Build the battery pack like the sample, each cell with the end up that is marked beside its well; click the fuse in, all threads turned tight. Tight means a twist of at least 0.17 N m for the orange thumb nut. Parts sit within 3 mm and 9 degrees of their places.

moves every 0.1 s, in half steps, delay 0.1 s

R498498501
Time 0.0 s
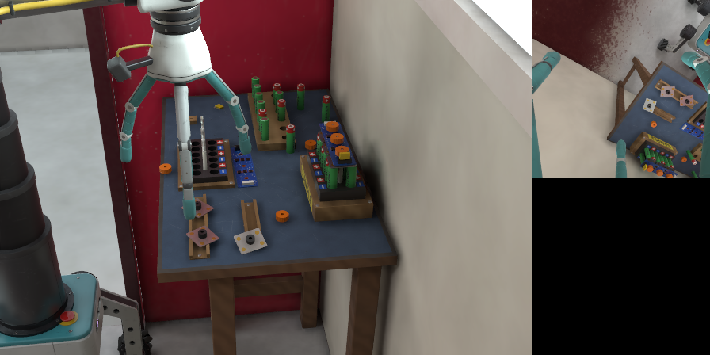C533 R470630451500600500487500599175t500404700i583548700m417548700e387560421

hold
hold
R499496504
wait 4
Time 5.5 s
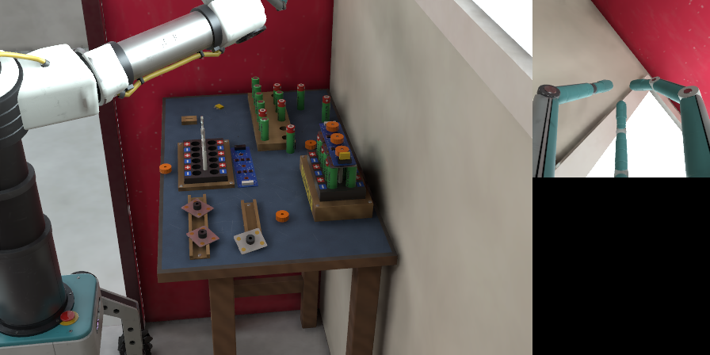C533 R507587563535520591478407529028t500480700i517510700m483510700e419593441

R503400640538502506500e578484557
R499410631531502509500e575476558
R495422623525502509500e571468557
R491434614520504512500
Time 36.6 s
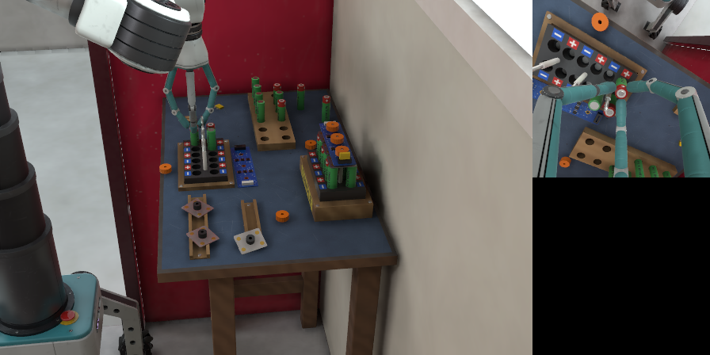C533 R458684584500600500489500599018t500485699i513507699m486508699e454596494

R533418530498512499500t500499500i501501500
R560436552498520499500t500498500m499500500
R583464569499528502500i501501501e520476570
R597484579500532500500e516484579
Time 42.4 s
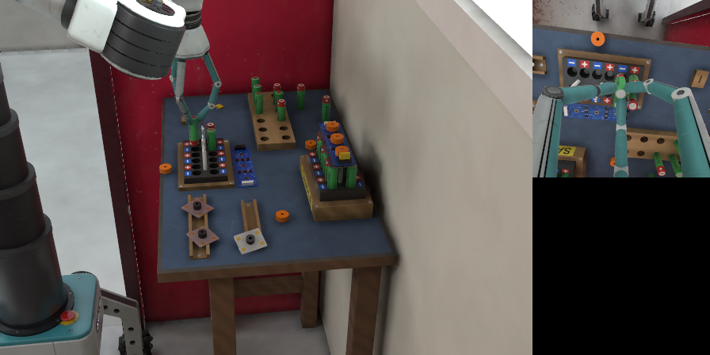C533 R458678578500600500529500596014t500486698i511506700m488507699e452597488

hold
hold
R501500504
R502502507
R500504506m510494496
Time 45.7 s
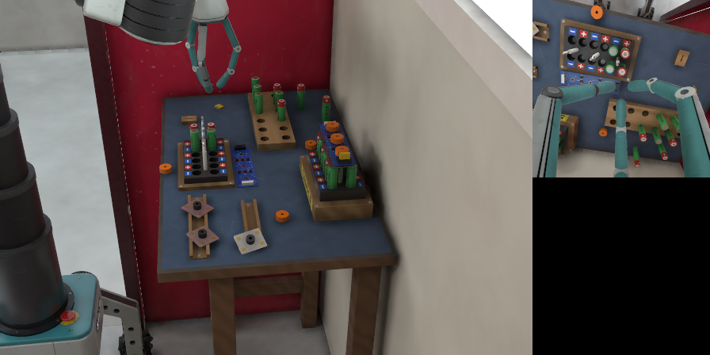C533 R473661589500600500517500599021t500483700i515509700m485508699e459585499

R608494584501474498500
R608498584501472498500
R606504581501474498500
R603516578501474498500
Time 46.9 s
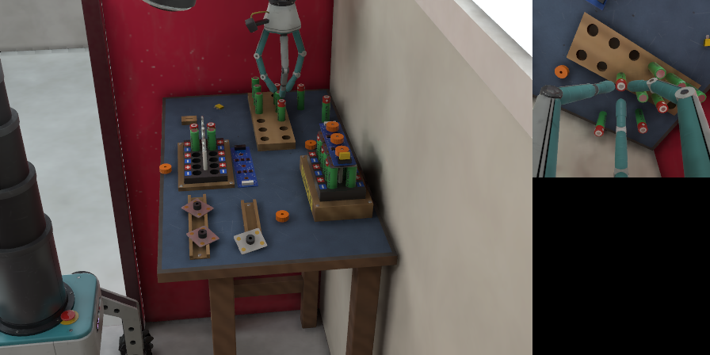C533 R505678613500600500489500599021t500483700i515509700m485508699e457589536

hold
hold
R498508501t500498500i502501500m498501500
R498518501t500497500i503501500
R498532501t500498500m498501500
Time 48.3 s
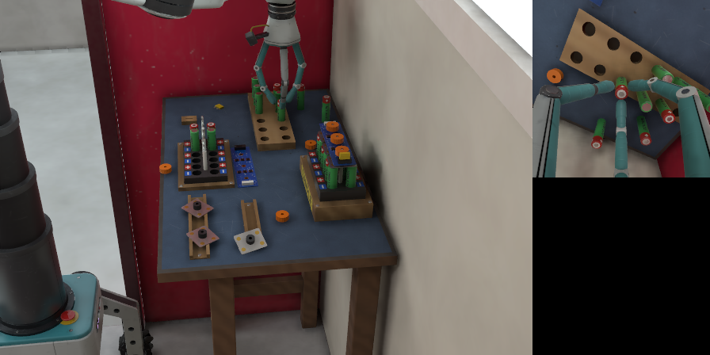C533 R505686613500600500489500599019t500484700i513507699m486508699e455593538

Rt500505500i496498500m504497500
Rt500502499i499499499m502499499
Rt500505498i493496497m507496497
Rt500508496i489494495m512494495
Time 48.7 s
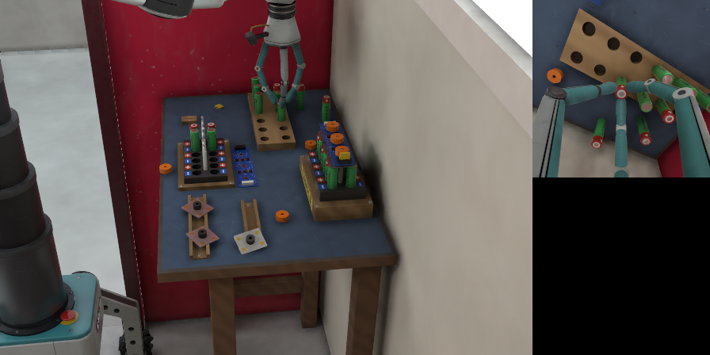C533 R505685613500600500489500599016t500487700i512507699m487508700e455593538

Rt500508497m511494496
hold
hold
R498482501
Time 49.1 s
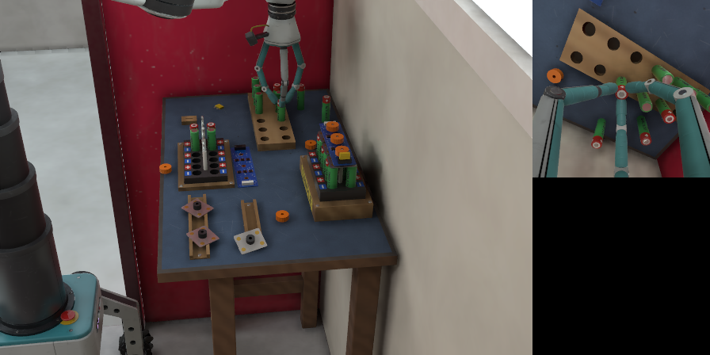C533 R505686613500600500489500599014t500488699i511507699m488507699e455593538

R498464501
R496430499
R493404496e521452477
R487384488e525442461
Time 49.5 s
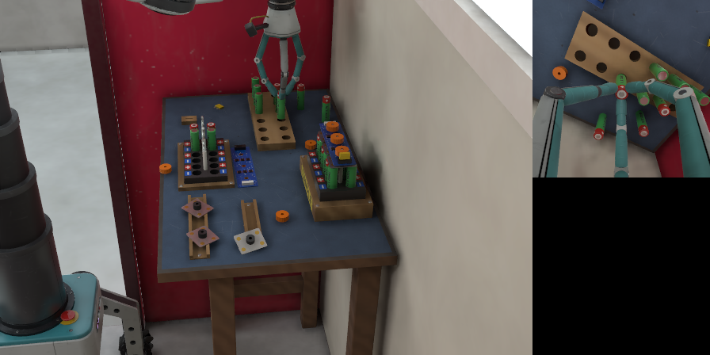C533 R505676613501600500489500599014t500488699i511507699m488507699e457588534

R475380477e525440447
R458396457
R440416440499500502500
R424448421
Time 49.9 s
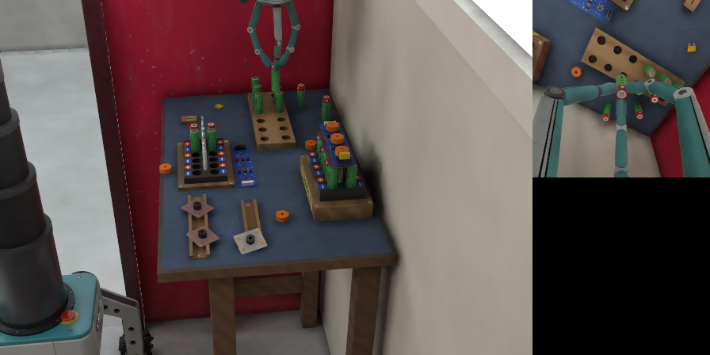C533 R499658606501600500489500599014t500488699i511507699m488507699e461580522

R414474412
R410492407
R407498408e487504389
R409502408
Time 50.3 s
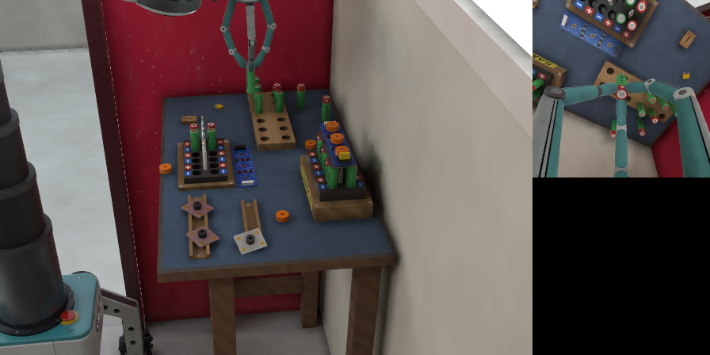C533 R485655590501600501489500599014t500488699i511507699m488507699e460580501

R410508411
R422538422
R437568437
R457596459
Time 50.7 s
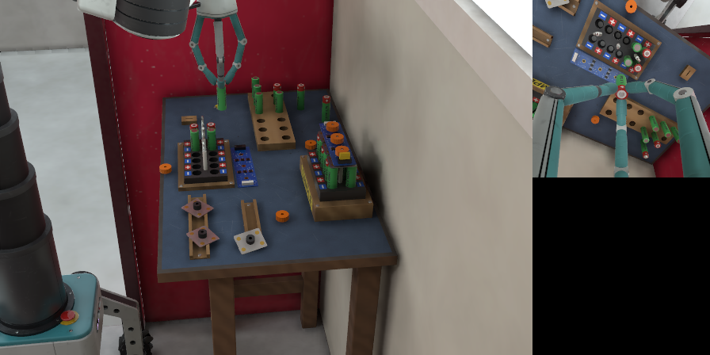C533 R471661576501600500489500599014t500488699i511507699m488507699e456584486

R475604479
R486590492
R494566498t500506499i489495497m511494496
R498534501
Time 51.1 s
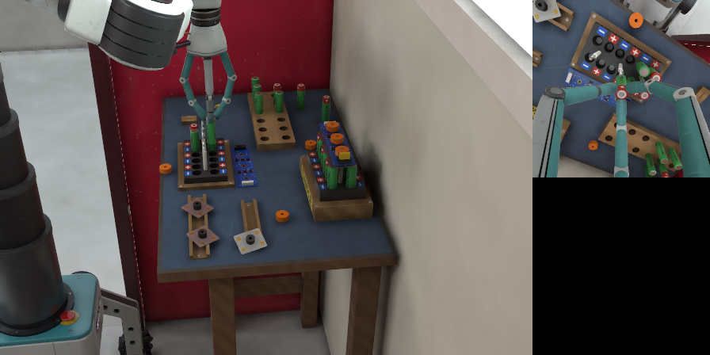C533 R468676573500600500489500599014t500488699i511507699m488507699e453592484

hold
R498502501
hold
hold
hold
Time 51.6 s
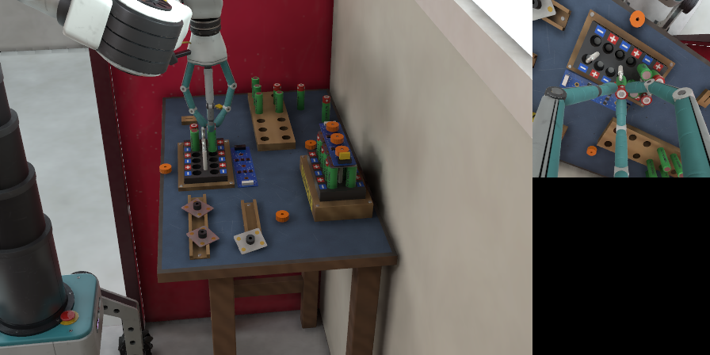C533 R468679573500600500489500599014t500488699i511507699m488507699e452593484

R498502501
R499508504
R499520504
R499528504
R498532501e496510501
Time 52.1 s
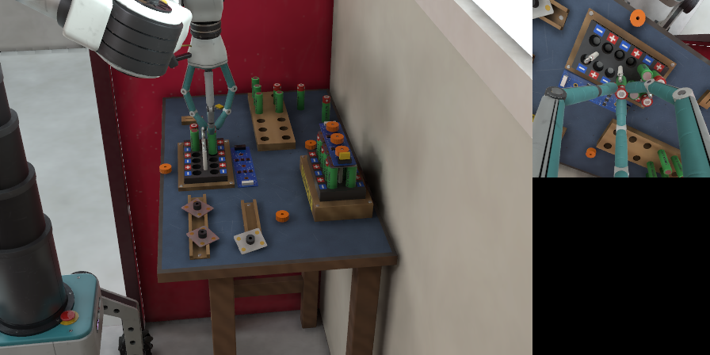C533 R468682573500600500489500599014t500488699i511507699m488507699e452595485

R498528499
R498516499
hold
hold
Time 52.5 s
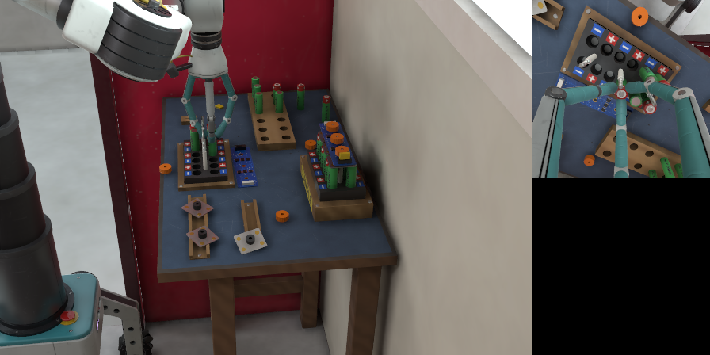C533 R468686573500600500489500599014t500488699i511507699m488507699e452596485

hold
Rt500503499i494497498m506498498
Rt500499500i500500501m500500501
Ri501501500m499500500
Rt500499500i501501500m499501500
Rt500498500i502501499m498501499
Rt500498500
Rt500498500
Rm500500501
R497492503t500499500
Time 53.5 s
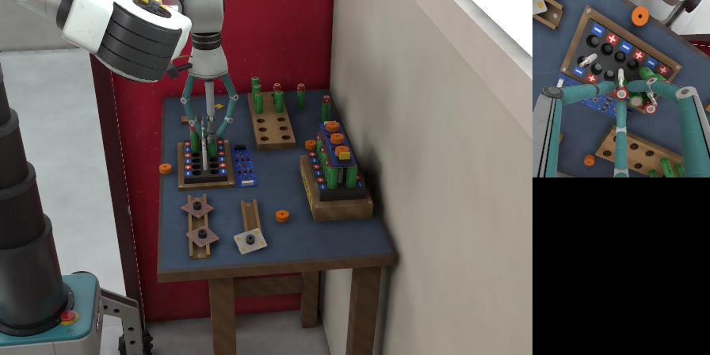C533 R468686573500600500489500599021t500484700i514508699m485509699e452596485

R497478503m501500500
R500452508
R506424516500496500500
R517418538500490500500
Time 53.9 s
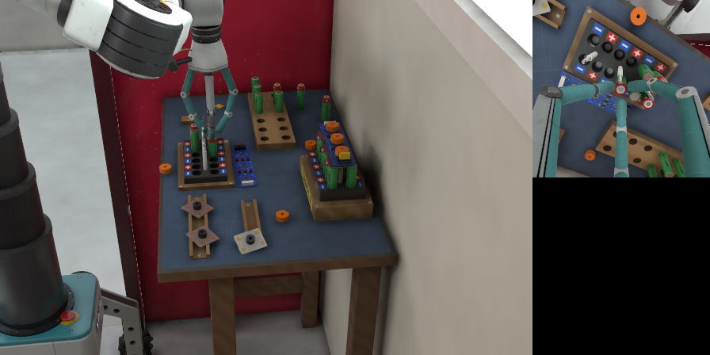C533 R468679574500600500489500599021t500483700i514508699m486509699e453593485

R532436571500484500500
R544464597498478499500
R552482612498474499500
R553492616500474500500
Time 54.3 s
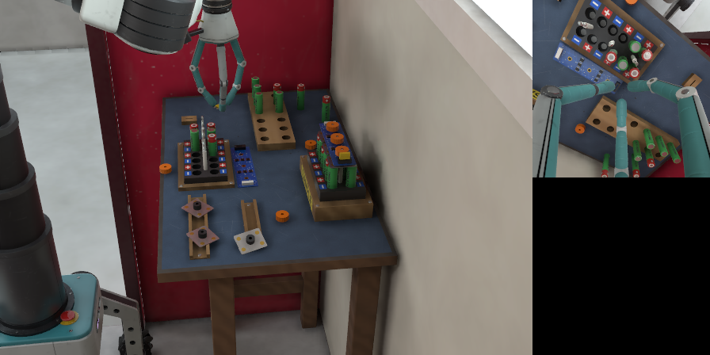C533 R475671588500600500477500597021t500483700i514508699m486509699e458589499

R553496616500474500500e515486618
R553498616501474498500
R554498614501472498500
R551506609501474498500
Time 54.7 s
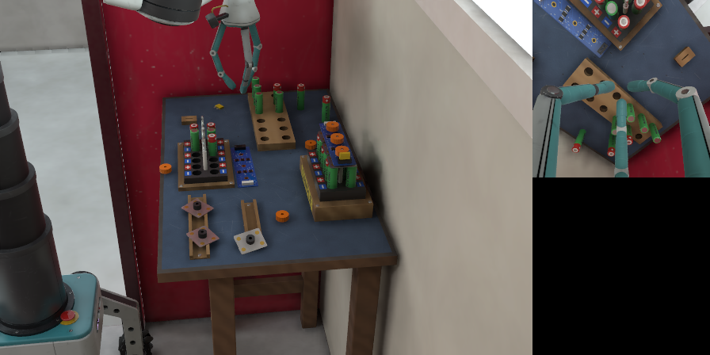C533 R485671608499600499462500592021t500483700i514508699m486509699e460587521

R544522597502476499500
R532536573501482498500
R519542543
R508534517
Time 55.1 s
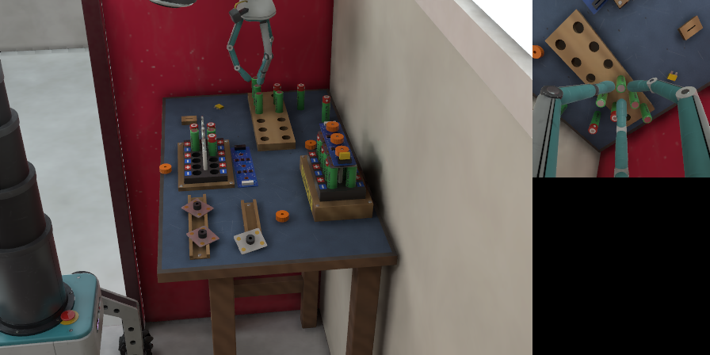C533 R492676622499600499451500587021t500483700i514508699m486509699e456588538

R501520504
hold
hold
hold
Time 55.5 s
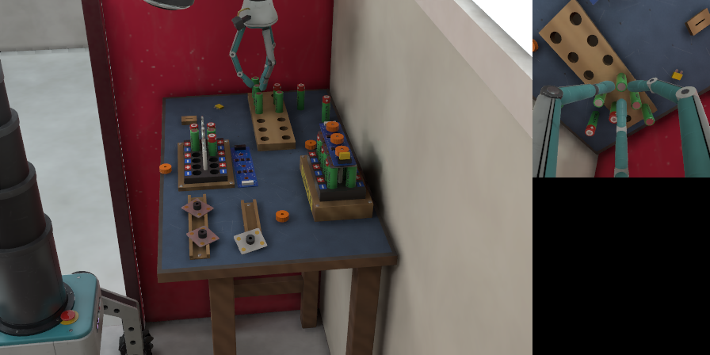C533 R492679622500600500451500587021t500483700i514508699m486509699e456590539

hold
R498506499t500497500i503502500m497501500
R498516499
R498530499
R498538501
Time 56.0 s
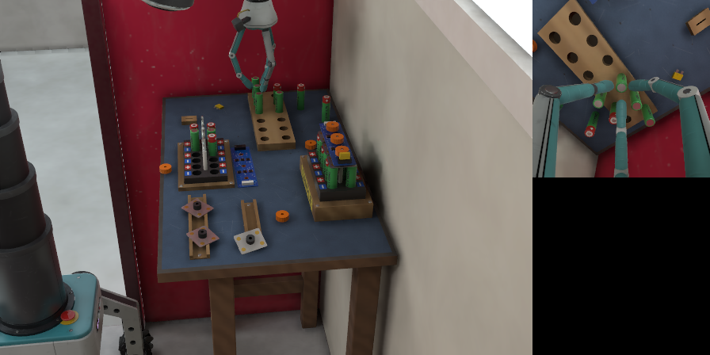C533 R492681622500600500451500587027t500480700i517510699m483510700e455591539

R498530501
hold
hold
hold
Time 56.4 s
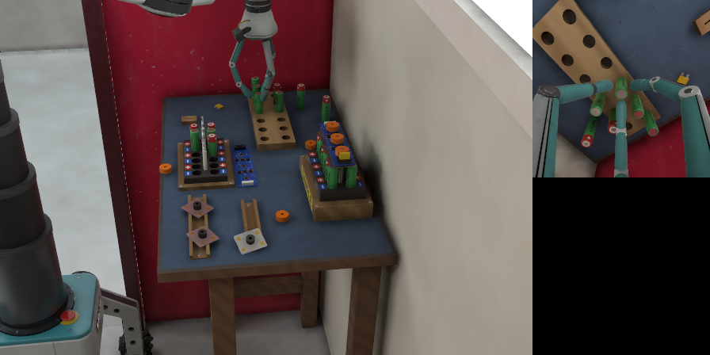C533 R492685622500600500451500587027t500480700i517510699m483510700e454593540

Rt500503500i498499500m503499500
Rt500505500i496498500m504498500
Rt500505500m504497500
Rt500505500i496498500m504497500
Rt500505500i496498500m504497500
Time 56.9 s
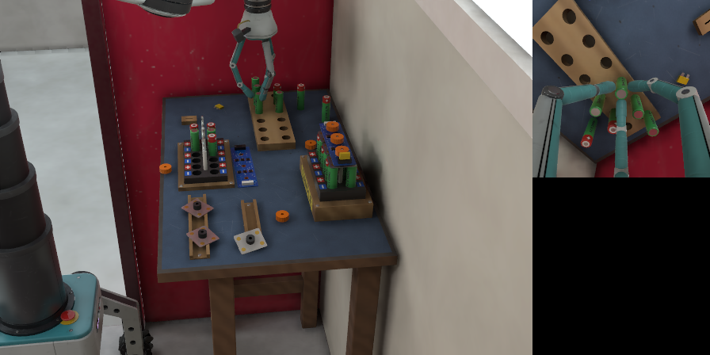C533 R492685622500600500451500587018t500485700i514508699m487507700e454593540

Rt500501500i496498500m501500500
Rt500504498i496497498m505497498
Rt500508497i492494497m511494496
Rt500506497i494496497m509495496
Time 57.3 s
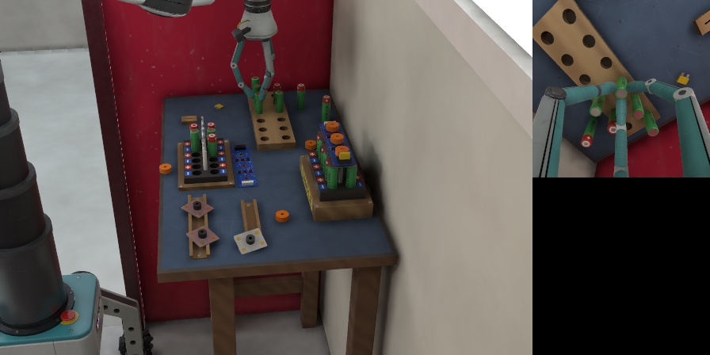C533 R492685622500600500451500587015t500487699i512507699m488507700e454593540

Rt500505498m508495497
Ri493496497
hold
hold
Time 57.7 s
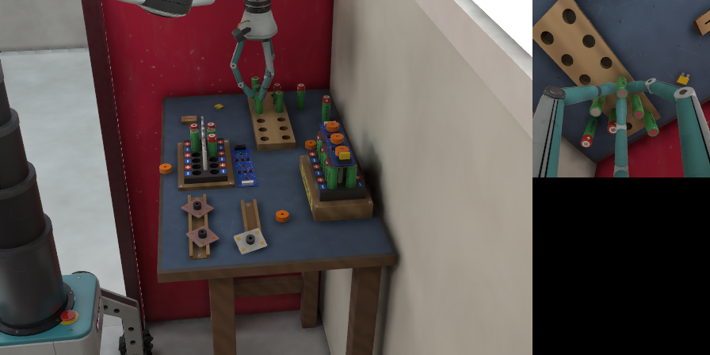C533 R492685622500600500451500587014t500487699i512507699m488507699e454593540

R498482501t500506498i492496497
R498464501m508495497e508478494
R498430499e514462485
R495404496i492496497e519448476
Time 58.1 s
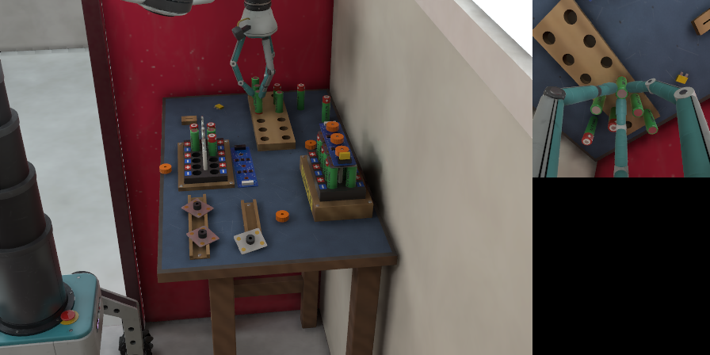C533 R492682622500600500451500587014t500488699i512507699m488507699e456590539

R493382488t500507498i491496497m509494496e523442469
R487376478i491495497e524438459
R479382457i490495497m510494496
R471394438m511494496
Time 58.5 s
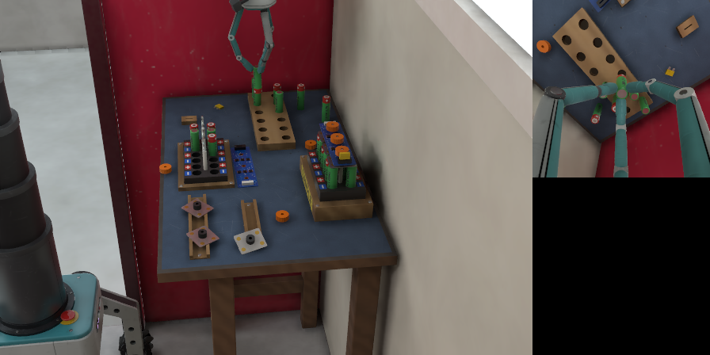C533 R491663619500600500451500587014t500488699i512507699m488506699e460580531

R461424415
R453452398
R448478386499500502500
R446490381
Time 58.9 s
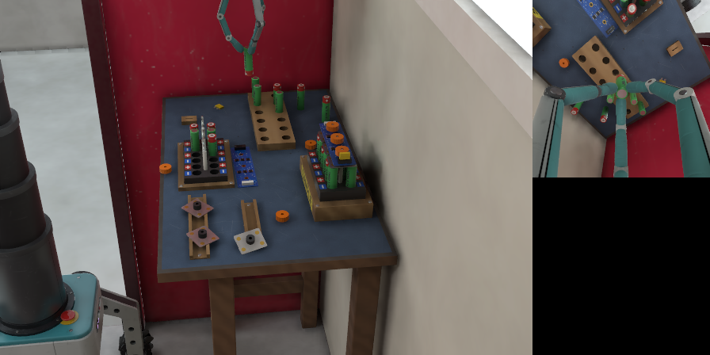C533 R485650604501600500451500587014t500488699i512507699m488506699e462576512

R446496381e486498372
R445502383499500502500
R448514388
R450534395
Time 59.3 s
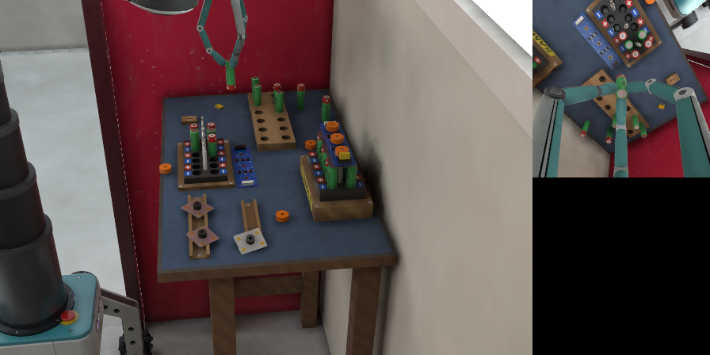C533 R476650583501600501451500587014t500488699i512507699m488506699e459577490

R459564414
R470592438
R479610463
R489614480
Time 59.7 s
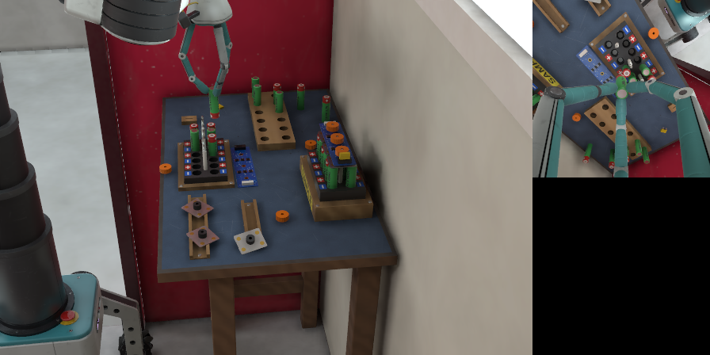C533 R469662569500600501451499587014t500488699i512507699m488506699e453584479

R494594492
R496566499e490528497
R498534501
hold
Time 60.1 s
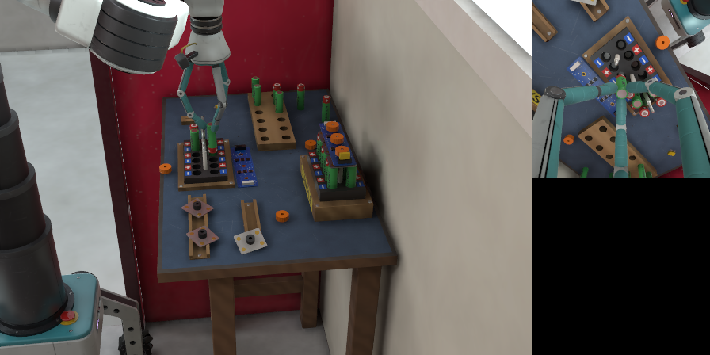C533 R469678567499600500451500587014t500488699i512507699m488506699e451590479

R498502501i490494496
hold
hold
hold
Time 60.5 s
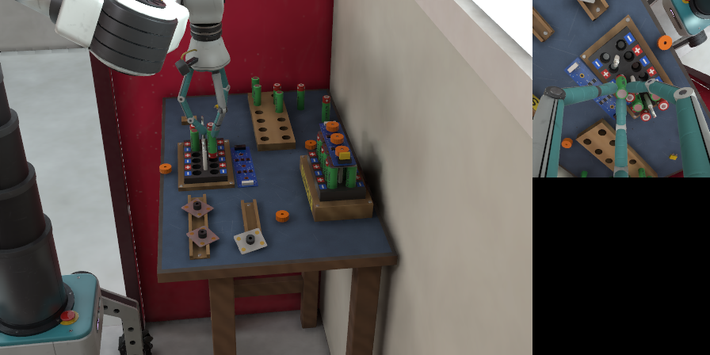C533 R469679567500600500451500587014t500488699i512507699m488506699e451590479

R499502504
R499508504
R499520504
R498528501
R498530501
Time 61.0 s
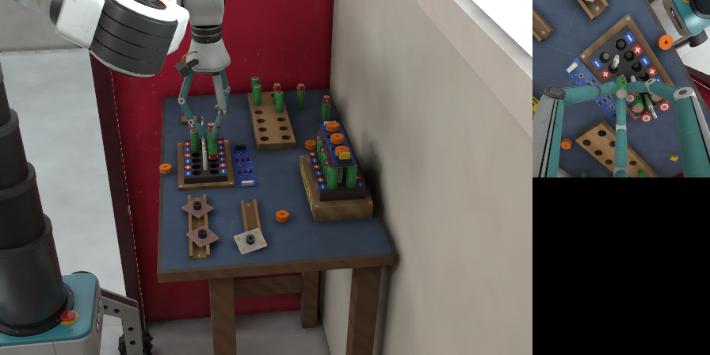C533 R469681567500600500451500587014t500488699i512507699m488506699e451592479

R499526502
R499516502
hold
hold
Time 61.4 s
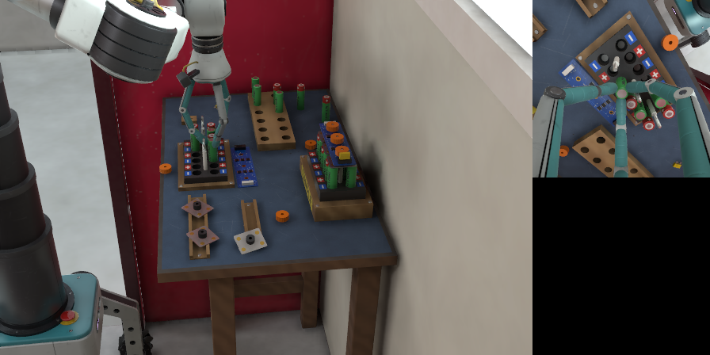C533 R469686567500600500451500587014t500488699i512507699m488506699e450594480

hold
Rt500503499i495497498m506497498
Rt500499500i500500501m500500501
Ri501500500m499500500
Rt500499500i501501500m499501500
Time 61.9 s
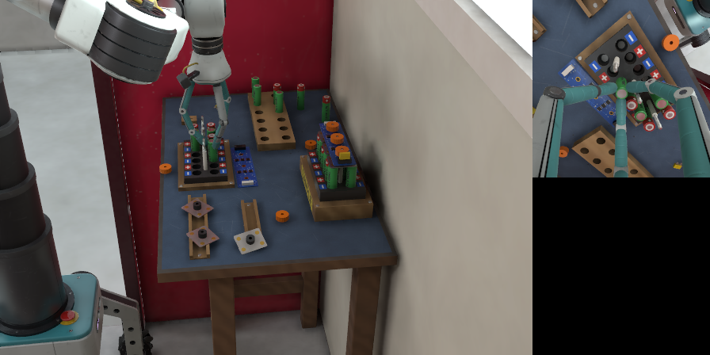C533 R469686567500600500451500587016t500486699i513507700m487507700e450594480

Rt500499500i501501499m499501499
Rt500499500
R498490501
R498476501
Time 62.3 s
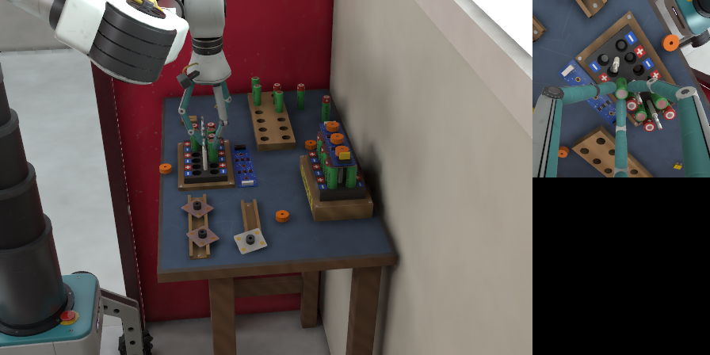C533 R469686567500600500451500587019t500485699i514508699m486508699e450594480

R499448504
R500416506500502500500t500499500m499501500
R505390514500504500500
R509378521500508500500t500499500e521438506
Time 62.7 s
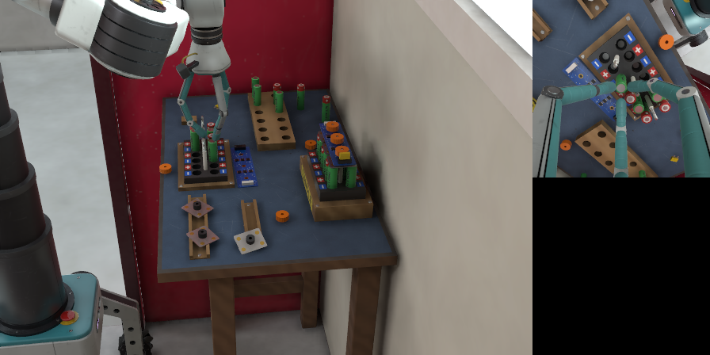C533 R469676568500600500452500588020t500484699i514508699m486508699e452589479

R517380538500512500500t500499500i501500500
R525388559500518500500i501500501
R536412580500524500500
R546440598498530499500
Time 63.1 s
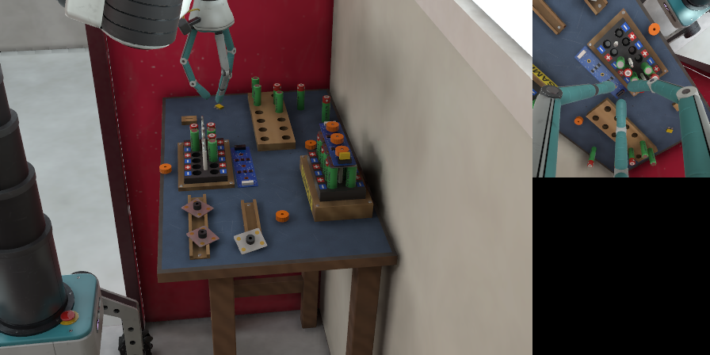C533 R473656574500600501459499591022t500483699i515508699m485509699e457579486

R553468610498534499500
R557486617500538500500
R558494620500538500500
R556496619500538500500e507494624
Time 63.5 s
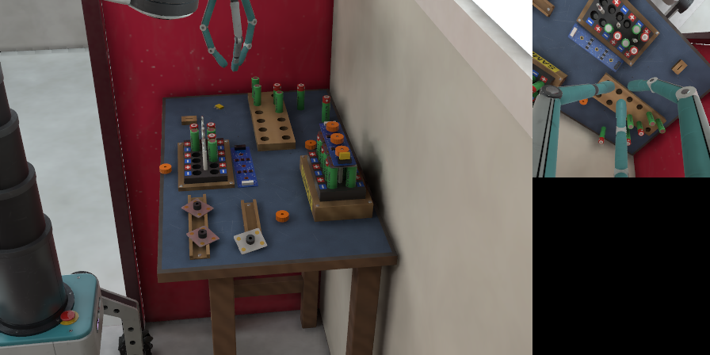C533 R482651593500600500479500598022t500483699i515508700m485509699e461578507

R556496619501538498500
R556496619501538498500
R555506617501538498500
R556518613501538498500
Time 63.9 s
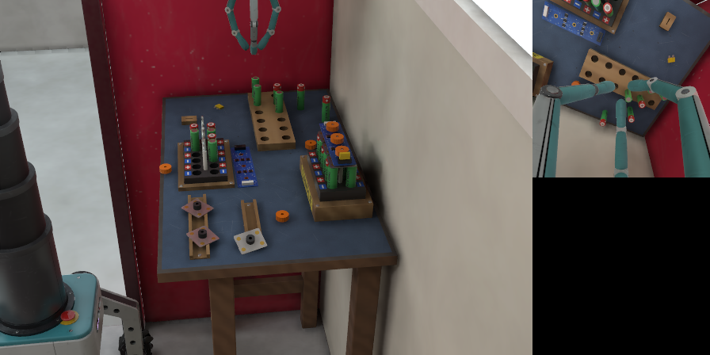C533 R493651614499600500501500600022t500483699i515508700m485509699e461577531

R549544601501534496500
R540574582501526496500
R528600557501518496500
R517614536501512496500
